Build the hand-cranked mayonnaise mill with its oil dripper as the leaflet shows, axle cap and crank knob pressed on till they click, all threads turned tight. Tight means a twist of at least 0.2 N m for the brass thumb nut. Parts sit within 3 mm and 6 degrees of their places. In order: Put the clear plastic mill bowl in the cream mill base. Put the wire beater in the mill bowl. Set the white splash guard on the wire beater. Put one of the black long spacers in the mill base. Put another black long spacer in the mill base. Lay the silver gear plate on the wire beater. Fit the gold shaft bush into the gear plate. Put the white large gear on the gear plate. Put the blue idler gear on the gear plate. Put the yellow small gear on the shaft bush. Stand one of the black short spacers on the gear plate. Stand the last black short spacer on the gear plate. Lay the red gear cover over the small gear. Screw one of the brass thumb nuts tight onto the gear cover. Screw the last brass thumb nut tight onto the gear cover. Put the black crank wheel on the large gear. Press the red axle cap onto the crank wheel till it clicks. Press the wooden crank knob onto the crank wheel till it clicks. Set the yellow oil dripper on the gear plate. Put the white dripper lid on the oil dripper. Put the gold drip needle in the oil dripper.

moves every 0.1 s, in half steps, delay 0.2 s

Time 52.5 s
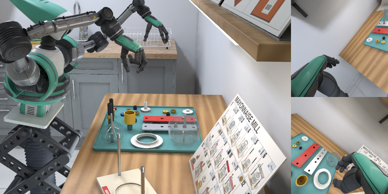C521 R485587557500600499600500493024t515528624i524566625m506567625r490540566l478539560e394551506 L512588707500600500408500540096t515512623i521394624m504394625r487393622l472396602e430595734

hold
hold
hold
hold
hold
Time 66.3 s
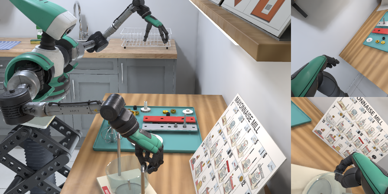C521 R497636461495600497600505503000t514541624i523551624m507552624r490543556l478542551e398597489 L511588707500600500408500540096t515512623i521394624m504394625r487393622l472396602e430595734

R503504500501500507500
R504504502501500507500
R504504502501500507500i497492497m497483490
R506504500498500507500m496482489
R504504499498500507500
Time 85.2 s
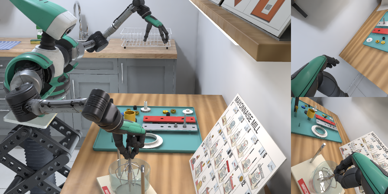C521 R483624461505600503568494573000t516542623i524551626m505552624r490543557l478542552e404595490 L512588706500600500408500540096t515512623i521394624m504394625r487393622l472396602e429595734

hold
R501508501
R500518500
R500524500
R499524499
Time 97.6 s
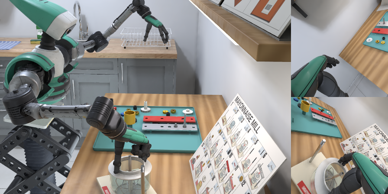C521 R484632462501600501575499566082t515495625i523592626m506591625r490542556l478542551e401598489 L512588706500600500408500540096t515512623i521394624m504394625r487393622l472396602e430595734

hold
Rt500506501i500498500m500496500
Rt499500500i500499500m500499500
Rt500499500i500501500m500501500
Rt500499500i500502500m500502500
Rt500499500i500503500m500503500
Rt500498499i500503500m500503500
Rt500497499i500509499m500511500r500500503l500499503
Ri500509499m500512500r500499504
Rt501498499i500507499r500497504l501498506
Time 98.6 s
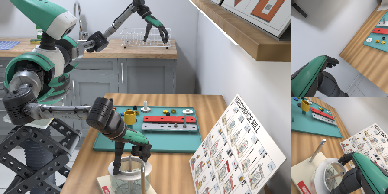C521 R484632462501600501575499566088t514491624i524595626m506595625r490542556l478542551e401598489 L512588707500600500408500540096t515512623i521394624m504394625r487393622l472396602e430595734

Rt501498500i500503500r500499505l500499504
Ri500502500r500499505l500500503
Rr500501503l500500502
Rr500500502
Rr500500502l501500501
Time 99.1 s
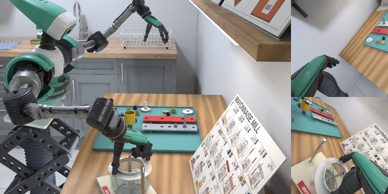C521 R484632462501600501575498567096t515488623i524605625m506606626r490540562l478540557e401598489 L512588707500600500408500540096t515512623i521394624m504394625r487393622l472396602e430595734

Rl501500501
hold
Rl500499501
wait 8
R500488500
R499478501
R499482501
hold
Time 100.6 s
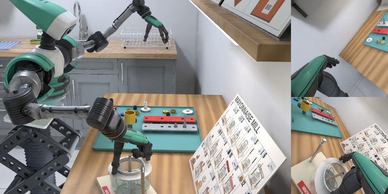C521 R484632462501600501575499567096t515488623i524606624m506606626r490540566l479539559e401598489 L512588707500600500408500540096t515512623i521394624m504394625r487393622l472396602e430595734

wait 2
R500498500
R500498503t500508502i500494501m500497500
R496492517500498500500t500514502i500488501m500492500
R491484535500496500500t499516501i500486501m500489500
R487472557500492500500t499511500i500488500m500489500
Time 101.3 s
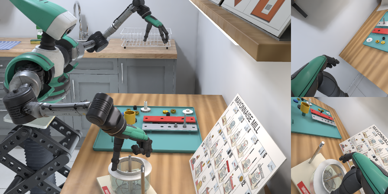C521 R484629463501600501575498567096t516489623i524604625m506606625r490540566l479539559e402597489 L512588706500600500408500540096t515512623i521394624m504394625r487393622l472396602e430595734

R483464574500488500500t500509500i500488500m500488500
R481460590500486500500t500511500i500489500m500488500
R478458598501486501500t500513500i500488500m500488500
R476458602501486501500t500510500i500488500m500488500
R476462602503486500500t500509500i500488500m500488500
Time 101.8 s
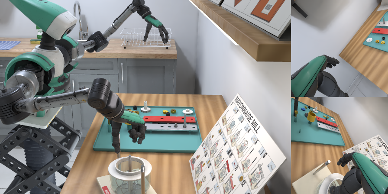C521 R482623475501600500570499571065t515508625i524584625m506589626r490540566l479539559e393596488 L511588706500600500408500540096t515512623i521394624m504394625r487393622l472396602e430595734

R477480604503484500500t500505500i500494500m500488500
R478500614501484501500t504496500i500495500m500495500
R478514611501484501500i500498500m500495500
R477516609501484501500t501509498i500495499m500497499r500500499
R476516608503484500500t500505499i500499500m500497500r500500499
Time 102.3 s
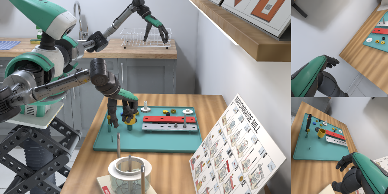C521 R476616501501600500561499580035t514520625i524569626m506571626r490540566l479539559e386595487 L511588706500600500408500540096t515512623i521394624m504394625r487393622l472396602e430595734

R476514608501484499500t500510499r499500500
R476516608501484499500t500505500i500502500r500500501
R477516609501484501500t500505500
R477514609501486501500t500504500
R476514608501484501500t500504500i500498500m500498499r500500499
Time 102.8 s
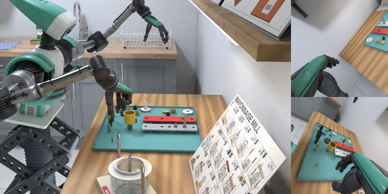C521 R470620529501600500549500587031t515520624i524566625m506567626r490540566l479539559e384595487 L511588706500600500408500540096t515512623i521394624m504394625r487393622l472396602e430595734

R476514608500484500500t501513497i499493498m500493497r500500497l500501498
R476516608501484499500t500501500i500500501m500499500r500500499l500501500e545502502
R477514606501486499500t499498501i500503501m500503501r500500501l500500501e552498504
R476514605501486501500e563496510
R478514598501486501500
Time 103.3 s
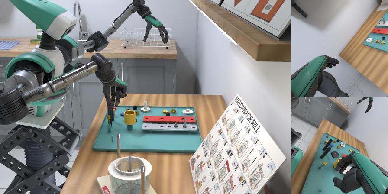C521 R464624559500600500535500594016t516532623i523563624m506562624r490540564l478539558e393597488 L512588706500600500408500540096t515512623i521394624m504394625r487393622l472396602e429595734

R483510585501486499500
R485508564501490499500
R488506543500494500500
R493502522
hold
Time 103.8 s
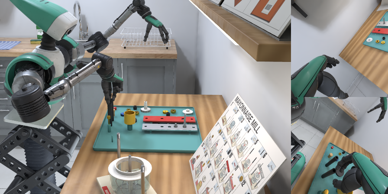C521 R459627581500600500525500597026t515527625i523567626m506567625r490540566l478539560e409596491 L512588707500600500408500540096t515512623i521394624m504394625r487393622l472396602e430595734

hold
hold
R501516499
R503534500
R501540501
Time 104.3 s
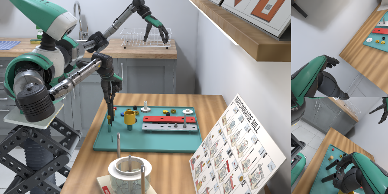C521 R458628585500600499523501597026t515527625i523567626m506567625r490540566l478539560e411596492 L512588706500600500408500540096t515512623i521394624m504394625r487393622l472396602e430595734

R500532500
R499518499501500499500
hold
R500500500
hold
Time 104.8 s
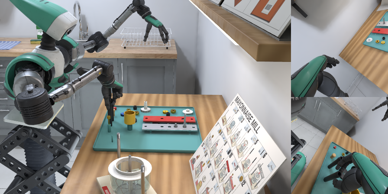C521 R459635585500600500523500597026t515527625i523567626m506567625r490540566l478539560e410599492 L512588707500600500408500540096t515512623i521394624m504394625r487393622l472396602e430595734

Rt500504500i500496500m500497500
Rt500507500i500494500m500495500
Ri500494500m500495500
Rt500506500i500493500m500495500
Rt500505500i500494500m500495500
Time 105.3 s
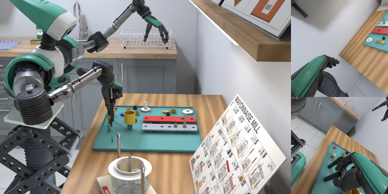C521 R459636585500600500523500597019t515530625i523564626m506564625r490540566l478539560e410599492 L512588707500600500408500540096t515512623i521394624m504394625r487393622l472396602e430595734

Rt500500499i500498500m500495500
Rt500504499i500496499m500499500
Rt501511497i499494498m500498498r500500498l501500498
Rt501514496i499494498m500497498r500500497
Rm500496498r500500497l501501497
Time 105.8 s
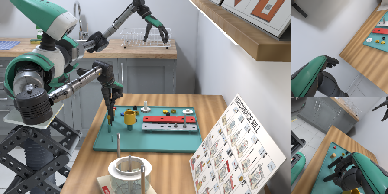C521 R459636585500600500523500597012t515532625i524558626m506559626r490540566l478539560e410599492 L512588707500600500408500540096t515512623i521394624m504394625r487393622l472396602e430595734

Rt502512497i498493498m500495498r500500497
Rm500494498r500500497l501500497
Rt503511497i498492497r500500497l500500498
hold
Rr500500497l500500498
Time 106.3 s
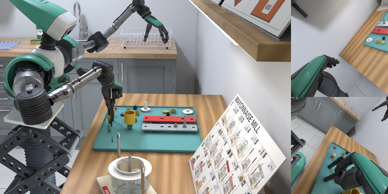C521 R459636585500600500523500597009t514535625i524558626m506559625r490540561l479540556e410599492 L512588707500600500408500540096t515512623i521394624m504394625r487393622l472396602e430595734

Rt502509497i499495498m500497498
Rt500503499i500498499m500499499r500501500l501500500
Rt500499500i500501500m500501500r500500502l500500501
Rt500499500i500501500m500501500
Rt500498500i499502500m500502500l500500501
Rt500498500i499502500m500503500
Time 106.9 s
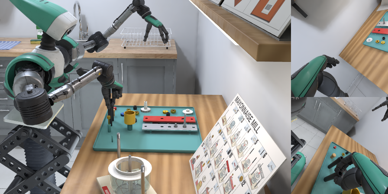C521 R459636585500600500523500597012t514533625i524559626m506560625r491540560l479540554e410599492 L512588707500600500408500540096t515512623i521394624m504394625r487393622l472396602e430595734

Rt500495500i500507500m500506500r500500501l500500501
Rt501494500i500507500m500506500r500500502l500500502
Rt501496500m500503500
Ri500501500m500501500r500500502l500500502
Rr500500502l500500502
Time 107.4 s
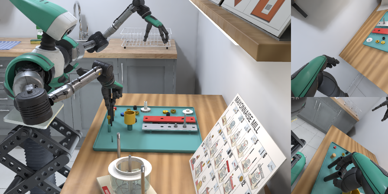C521 R459636585500600500523500597024t515527625i524566626m506567625r491540562l478540556e410599492 L512588707500600500408500540096t515512623i521394624m504394625r487393622l472396602e430595734

Rr500500502
Rr500500502
Rl501500501
hold
Rr499501501
hold
R500498500
R500484500
R500466500
R499460499
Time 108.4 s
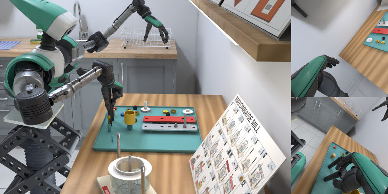C521 R459635585500600500523500597025t515527625i524567626m506567625r490540566l479540559e410599492 L512588707500600500408500540096t515512623i521394624m504394625r487393622l472396602e430595734

R497464500
R499478501
hold
R500500500
hold
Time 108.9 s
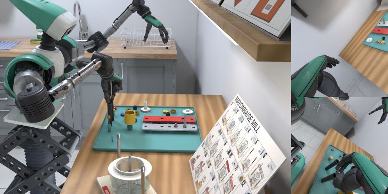C521 R459627585500600500523500597025t515527625i524567626m506567625r490540566l479540559e411597492 L511588707500600500408500540096t515512623i521394624m504394625r487393622l472396602e430595734

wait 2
R499518499
R499534499
R500540500
R500532500
R500520500e496500498
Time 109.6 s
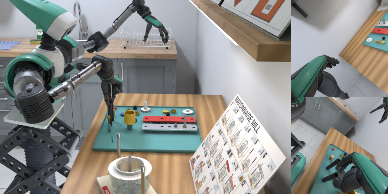C521 R459630585500600500523500597025t515527625i524567626m506567625r490540566l479540559e410598492 L512588707500600500408500540096t515512623i521394624m504394625r487393622l472396602e430595734

Re497494500
hold
R500498500500500500500
Rt500505500i500495500m500497500
Rt500507500i500493500m500495500
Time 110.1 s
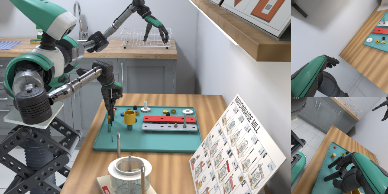C521 R459636585500600500523500597025t515527625i524567626m506567625r490540566l479540559e410598492 L512588707500600500408500540096t515512623i521394624m504394625r487393622l472396602e430595734

Ri500493499m500495500
Rt500506499i500493499m500495500
Rt500506500i500494500m500495500
Rt500501500i500499500m500495500
Rt500502499i499498499m500499499
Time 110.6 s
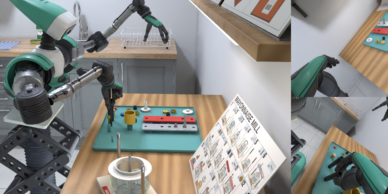C521 R459636585500600500523500597013t515533625i524559626m506561625r490540566l479540559e410598492 L512588707500600500408500540096t515512623i521394624m504394625r487393622l472396602e430595734

Rt501509497i499496498m500498498r500500499
Rt502514496i499493498m500496498r500500497l500500497
Ri499494498
Rt501511497m500495498r500500497
Ri498493498r500500497l501501498
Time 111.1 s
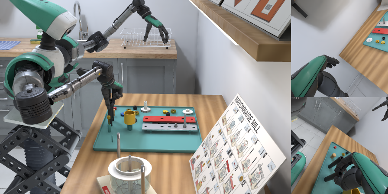C521 R459636585500600500523500597010t514534625i524558626m506559625r490540566l479540559e410598492 L512588707500600500408500540096t515512623i521394624m504394625r487393622l472396602e430595734

Rl501501498
Rr500500497l501501498
Rl500500498
R499496501t502511497r500501497l500500498
R499480501
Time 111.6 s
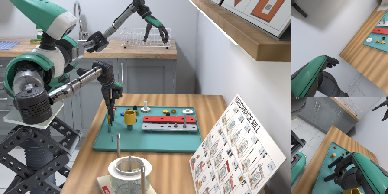C521 R459636585500600500523500597009t514535625i524558626m506559625r490540560l479541554e410598492 L512588707500600500408500540096t515512623i521394624m504394625r487393622l472396602e430595734

R499460499r500501498l500501498
R500442494
R502434487500502500500
R505426466500504500500r500501499
R509426441500508500500
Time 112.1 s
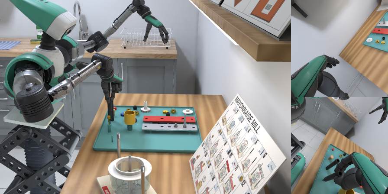C521 R459629585500600500523500597009t515534625i524558626m506559625r490541557l478542552e410597492 L512588707500600500408500540096t515512623i521394624m504394625r487393622l472396602e430595734

R513438416500510500500t502512496r500501499
R515454400500512500500t502514495i499492497m499494498r500501499
R519464392500514503500t502515495
R519470389500514503500i498491497m500493497
R519472389499514501500m500494497
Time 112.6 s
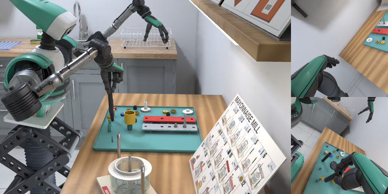C521 R461611566501600501531499595008t515535624i524558626m506559625r490542556l478542551e401594489 L512588707500600500408500540096t515512623i521394624m504394625r487393622l472396602e430595734

R517472388500514500500
R517472388500514500500
R517472388500514500500
R519472389497514500500
R520474388497514500500
